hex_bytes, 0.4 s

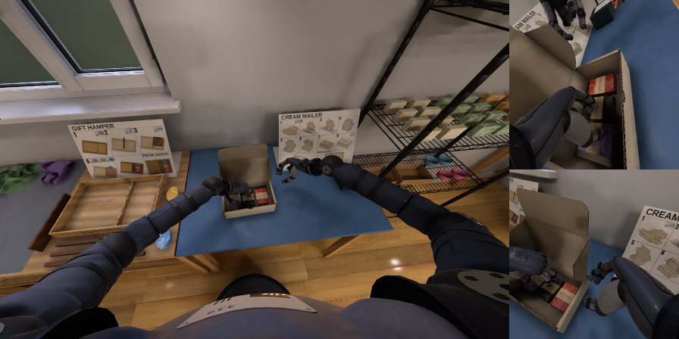R 119 600 426, -49 86 -14, -30 -1 95, 30, tips 15 24 124, 24 69 126, 7 70 125, -10 40 66, -21 39 60. L -59 709 379, 0 100 0, -77 0 -63, 38, tips 13 -24 124, 24 -76 125, 6 -77 126, -10 -40 66, -21 -39 59. Base. Head -5 52. Camera 753, 0 79 61, 100 0 0

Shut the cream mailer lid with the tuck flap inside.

ABF90547D6A47EC7F8C9A80783B7FA7F97DC7FA7FB7DE7FB8008008007FF8007F39538D34E28207158BF5908138988098007B38008007B07F6800800800800800800800800800800800
